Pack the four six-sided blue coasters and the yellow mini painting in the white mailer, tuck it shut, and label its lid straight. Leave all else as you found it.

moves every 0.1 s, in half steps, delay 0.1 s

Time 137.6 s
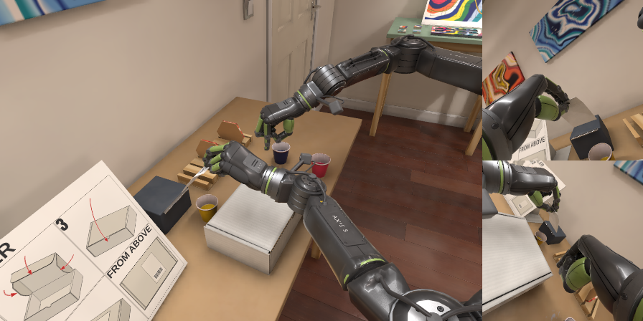C537 R509618419469595493407469479000t521544580i517547624m506544574r490540567l478539560e611579469 L478608386422548540545588483000t515458623i524449625m507447625r490457556l479459551e551603289

L605504485497504503500e509508465
L603502485497504503500e511512472
L591500487497502503500e508510480
L571502489497502501500
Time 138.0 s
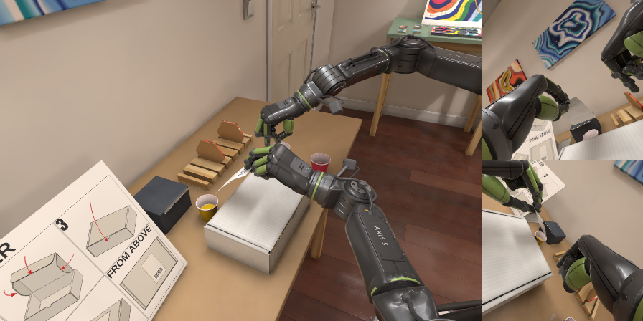C537 R509618419469595493407469479000t521544580i517547624m506544574r490540567l478539560e611579469 L501608383421547541542588480000t515458623i524449625m507447625r490457555l478458551e553605281

L543502493
L520500497
hold
hold
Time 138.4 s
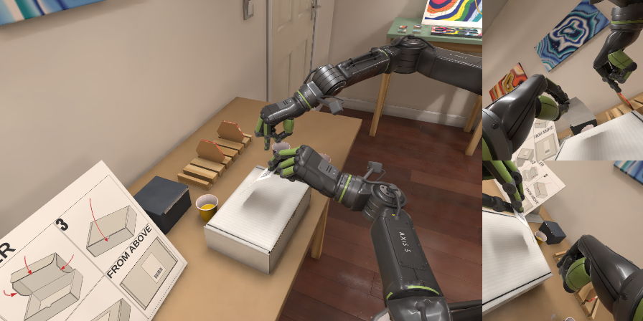C537 R509618419469595493407469479000t521544580i517547624m506544574r490540567l478539560e610579469 L511608381421547541542588479000t515458623i524449625m507447625r490457555l478458551e554606280

hold
hold
R496502483501498498500 L496516500503500497500
R489508468501496496500 L491532501508498497500
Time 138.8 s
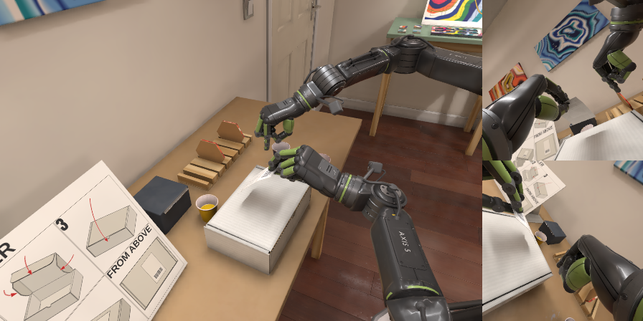C537 R509618419469595493407469479000t521544580i517547624m506544574r490540567l478539560e610579469 L511609381422547541542588479000t515458623i524449625m507447625r490457555l478458551e554606280

R482516452502494494500 L490538498510498495500
R478520442502494494500 L493536497509498495500
R475522432502492494500 L500530496505498498500e506514502
R476522435502492494500 L509526495
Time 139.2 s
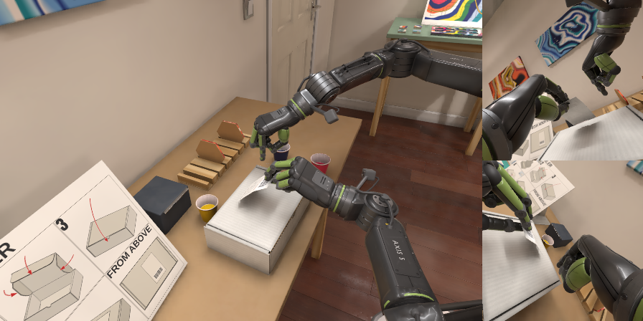C537 R505622409473596493407473475000t521544580i517547624m506544574r490540567l478539560e603580463 L509617382423547543545588484000t515458623i524449625m507447625r490457555l478458551e556612280

R483518446502494494500 L513526494
R486516460501496496500e473502466 L513526494
R490516470 L511526494
R494514476500498500500 L511526494
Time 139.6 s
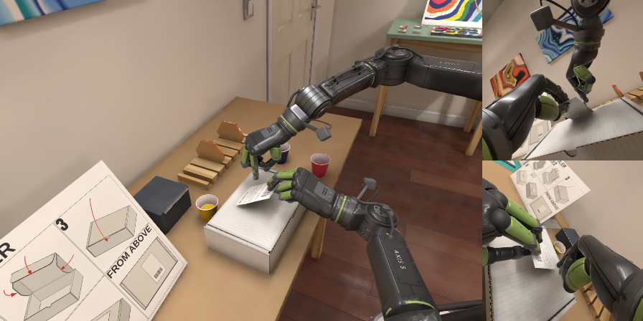C537 R500627398478597493407477470000t521544580i517547624m506544574r490540567l478539560e595581454 L511623380423547543545588486000t515458623i524449625m507447625r490457555l478458551e557615280

R495516481 L511524494
R497518481 L510522495
R498520484 L506512496
R497516486
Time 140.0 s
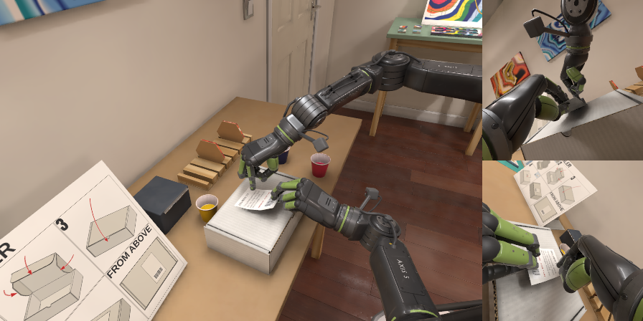C537 R499631393479597493407477470000t521544580i517547624m506544574r490540567l478539560e592583450 L512629379423547543545588485000t515458623i524449625m507447625r490457555l478458551e559618279

R499506491 L502498501
R501500498
hold
hold
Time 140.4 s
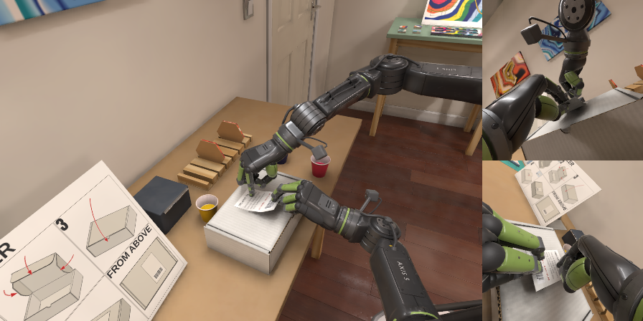C537 R498633391478597493407477470000t521544580i517547624m506544574r490540567l478539560e591584449 L513629379423547543545588485000t515458623i524449625m507447625r490457555l478458551e559619279

hold
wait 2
L504498501
hold
hold
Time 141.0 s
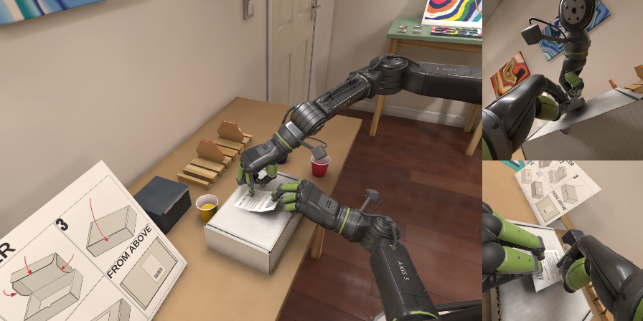C537 R498633391478597493407477470000t521544580i517547624m506544574r490540567l478539560e591584449 L513629379423547543545588485000t515458623i524449625m507447625r490457555l478458551e559619279

hold
R503500499
R504504500
R504506501
R504506501
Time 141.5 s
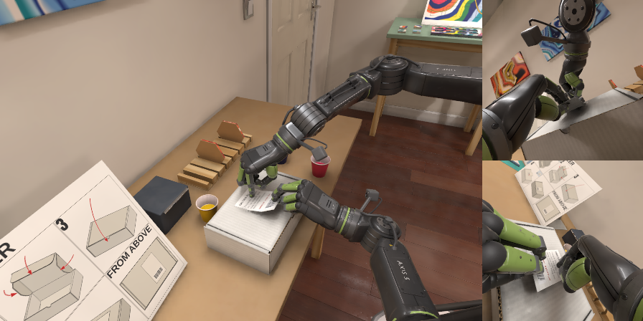C537 R498634391478597493407477470000t521544580i517547624m506544574r490540567l478539560e591585449 L513629379423547543545588485000t515458623i524449625m507447625r490457555l478458551e559619279

R504506501 Lt501485494i498509496m499509495
R504510501
R501510503i500502501
hold
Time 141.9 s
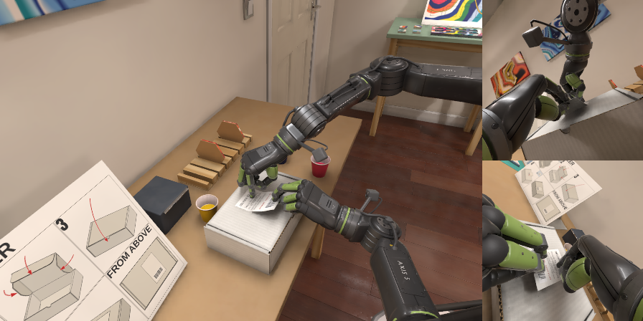C537 R498635391478597493408477470000t521544580i517546624m506544574r490540567l478539560e591585449 L513629379423547543545588485000t515458623i524449625m507447625r490457555l478458551e559619279

R504510501
R504512501i499503501
hold
hold
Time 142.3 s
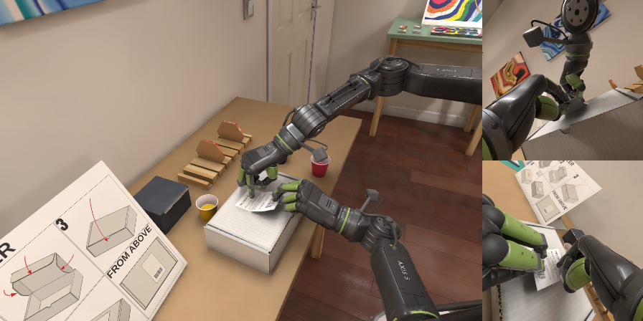C537 R498635391477597493408476470000t521544580i517547624m506544574r490540567l478539560e591586449 L513629379423547543545588485000t515458623i524449625m507447625r490457555l478458551e559619279

Ri499503501
hold
Ri499504501
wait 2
R499510504
R493508506i499505502
R489508511
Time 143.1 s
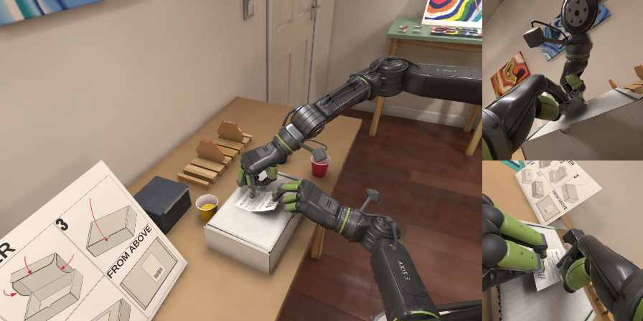C537 R498635391478597492408476469000t521544580i518545624m506544574r490540567l478539560e591586449 L513629379423547543545588485000t515458623i524449625m507447625r490457555l478458551e559619279

R487508512
R487508512
R489506511i499507502
R493506508
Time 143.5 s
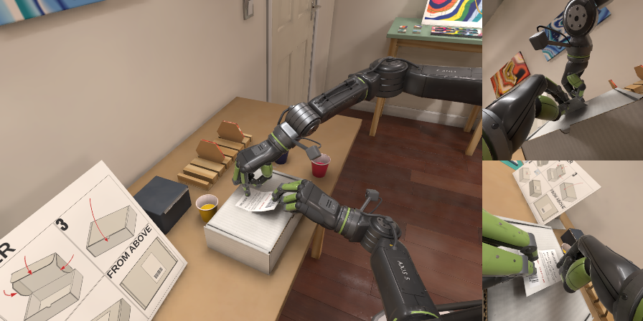C537 R495635393478597493408477470000t521544580i518546624m506544574r490540567l478539560e590586448 L513629379423547543545588485000t515458623i524449625m507447625r490457555l478458551e559619279

Ri499507502
Ri498509503
Ri498510503
R501508503
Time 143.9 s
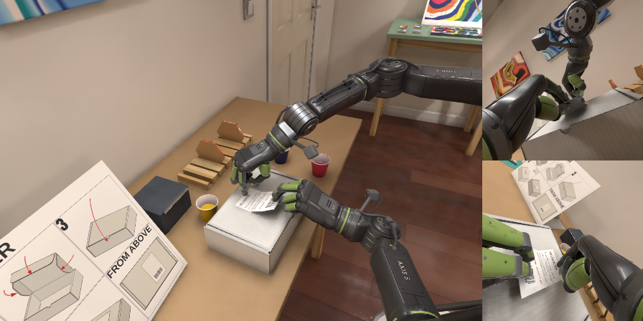C537 R494635393478597493408477470000t521544580i517549625m506544574r490540567l478539560e590586447 L513629379423547543545588485000t515458623i524449625m507447625r490457555l478458551e559619279

Ri499503501
R501510503i500501500
R503512503i499500500
R503516503i499502500
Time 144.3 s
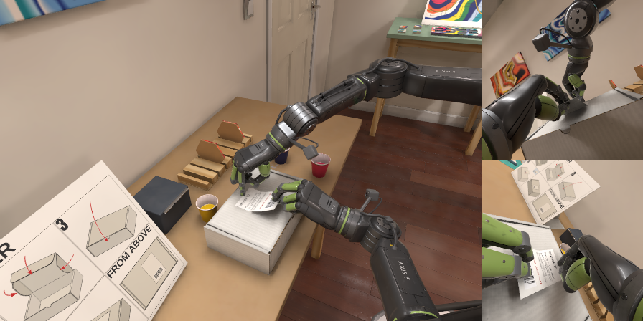C537 R494635393477597492408476470000t521544580i516552626m506544574r490540567l478539560e590586447 L513629379423547543545588485000t515458623i524449625m507447625r490457555l478458551e559619279

Ri499500500
Ri500498499
hold
Ri500498499
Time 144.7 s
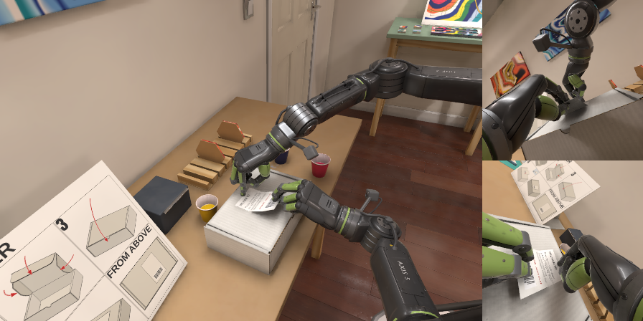C537 R494635393477597492408476470000t521544580i517551625m506544574r490540567l478539560e590586447 L513629379423547543545588485000t515458623i524449625m507447625r490457555l478458551e559619279

Ri500499500
Lt501492497i498504498m499505497
R507516503i500499500 Lt500499500i500501500m500501500
R505518504i500497499 Lt500502500i500498500m500498500
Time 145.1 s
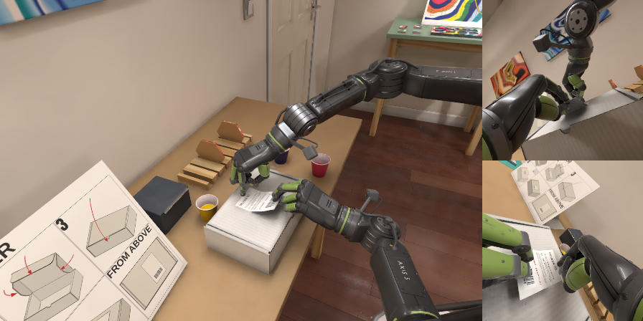C537 R493635393477597492408476470000t521544580i517551625m506544574r490540567l478539560e590586447 L513629379423547543545588485000t515459623i524449625m507447625r490457555l478458551e559619279

Ri501496499 Lt500504500i501496500m500496500
R505518504i501495498 Lt500508500i501489500m500491499r500501502l500501501
Ri501495498 Lt500510500i500491500m500493500r501504503l501503503
Ri501494498 Lt500510500m499496500r500501505l500501504
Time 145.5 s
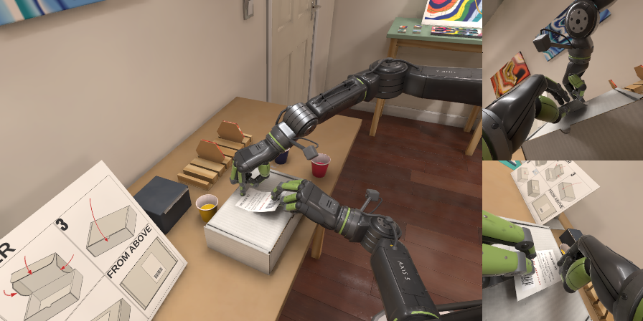C537 R493635393477597492408475470000t521544580i517551626m506544574r490540567l478539560e590586447 L513629379423547543545588485008t515465624i525441625m507441625r490458556l478459551e559619279

Ri500496499 Lt500507501r500501504l500501503
L503498499t500504501r500500507l501501506
Ri501493498 L505498498i499500501e498494499
Ri501492497 L508498497t501500500
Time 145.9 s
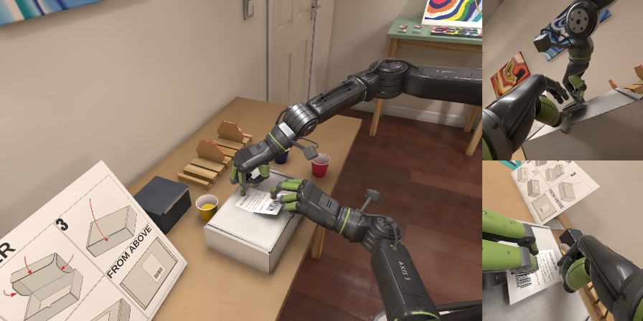C537 R493635393477597492408475470000t521544580i517551625m506544574r490540567l478539560e590586447 L513629379423547543545588485020t515474625i524438625m506438625r490460563l479461557e559619279

L510496497t501499500l500500501
Ri501492497 L512498496501500498500t500498500
L510498495t500497500
L508498497t500497500
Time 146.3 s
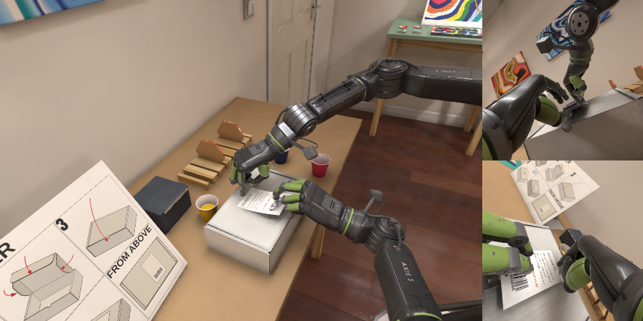C537 R493635393477597492408475470000t521544580i517550625m506544574r490540567l478539560e590586447 L515629378423547543546588486019t515473625i523438626m506438625r490460566l479461559e559618278

L508500497t500497500
L507500498
R507520505i502491497
hold
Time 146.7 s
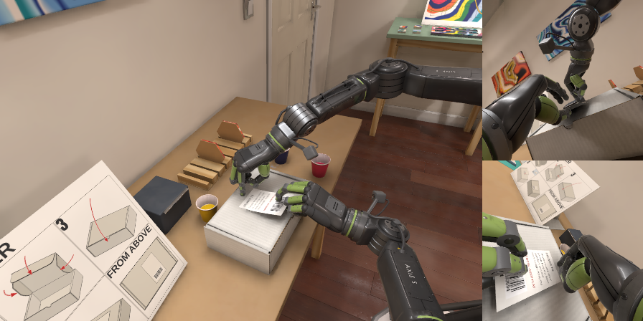C537 R493635393477597492408475470000t521544580i517550625m506544574r490540567l478539560e590586447 L516629377423547543546588486016t515469625i523438626m506438625r490460566l479461559e560618278

Ri502490496
Ri501489496 Lt499500499
hold
Ri502489496
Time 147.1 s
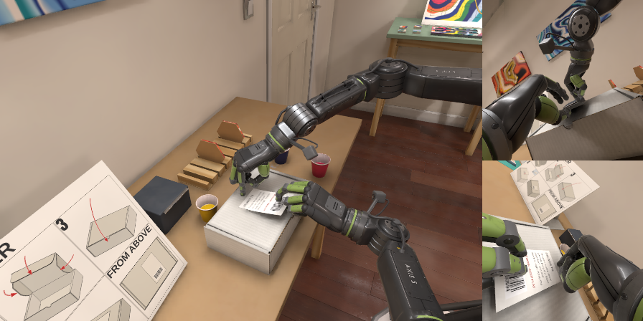C537 R493635393476597492408475470000t521544580i517550625m506544574r490540567l478539560e590586447 L516629377423547543546588486016t515469624i523438626m506438625r490460566l479461559e560618278

L504498500
hold
L504498500
Lt500500501
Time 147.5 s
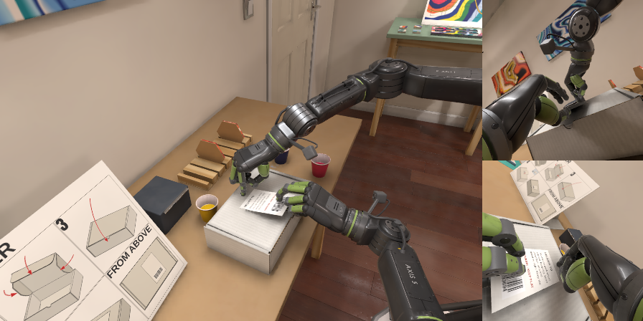C537 R493635394476597492408475470000t521544580i518548625m506544574r490540567l478539560e590586447 L516629377423547543546588486016t515469624i523438626m506438625r490460566l479461559e560619277

hold
hold
Lt501500500
hold
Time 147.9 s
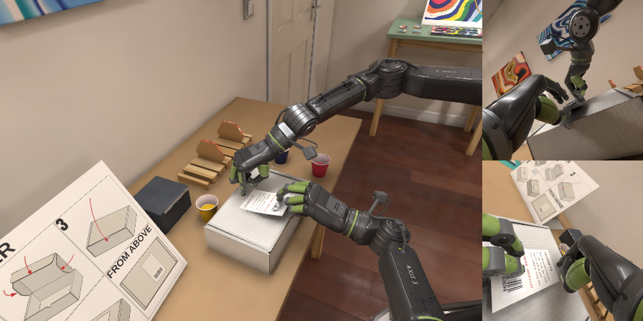C537 R493635394476597492408475470000t521544580i518548625m506544574r490540567l478539560e590586447 L516629377423547543546588486016t515469625i523438626m506438625r490460566l479461559e560619277

hold
L504498500
hold
L504498500
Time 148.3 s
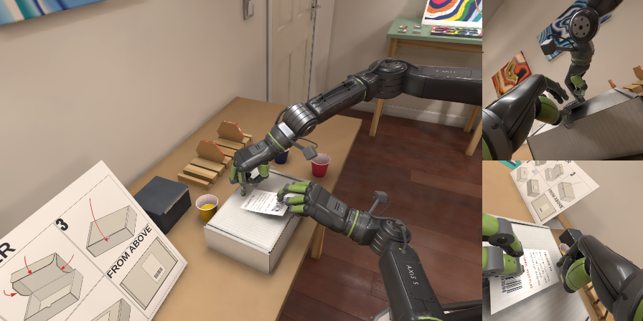C537 R493635394476597492408475470000t521544580i518548625m506544574r490540567l478539560e590586447 L517629377423547543546588486016t515469624i523438626m506438625r490460566l479461559e560619277

hold
L503498499
L503498499
hold
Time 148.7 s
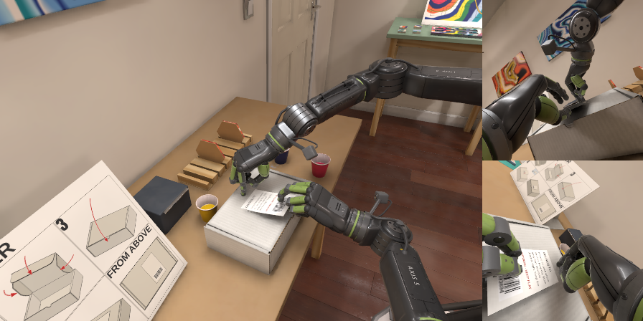C537 R493635394476597492408475470000t521544580i518548625m506544574r490540567l478539560e590586447 L517629377423547543546588486016t515469624i523438626m506438625r490460566l479461559e560619277

Ri500491496
hold
R507518503 Lt499500500
Ri501492497
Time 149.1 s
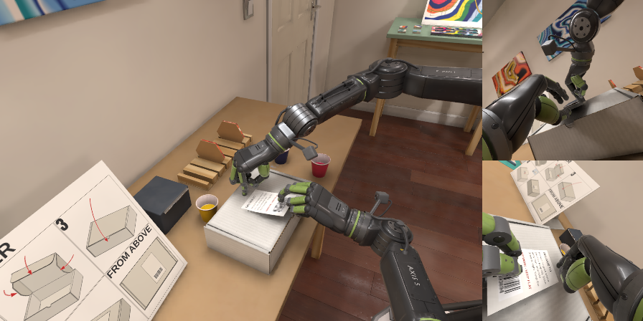C537 R493635394477597492408475470000t521544580i518545624m506544574r490540567l478539560e590586447 L517629376423547543546588486016t515469624i523438626m506438625r490460566l479461559e560619277

Ri500495498 L504498501
hold
R507520503i501493497 L504500500
Ri501494497
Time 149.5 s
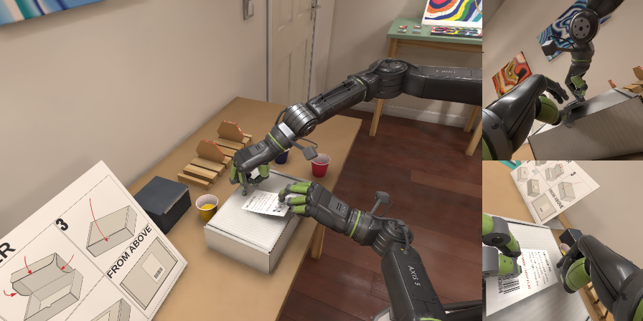C537 R493635394477597492408476470000t521544580i518546624m506544574r490540567l478539560e590586447 L517629377423547543546588486016t515469624i523438626m506438625r490460566l479461559e560619277

L503498499t500501500
L504498500
hold
Lt501500499
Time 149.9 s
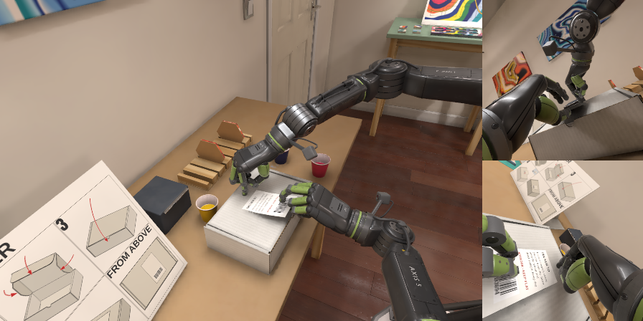C537 R493635394477597492408475470000t521543580i518545623m506544574r490540567l478539560e590586447 L518629376423547543546588486017t514470624i523438626m506438625r490460566l479461559e561619276

Ri500495498
hold
Ri500496498
Ri500496498 Lt500500501
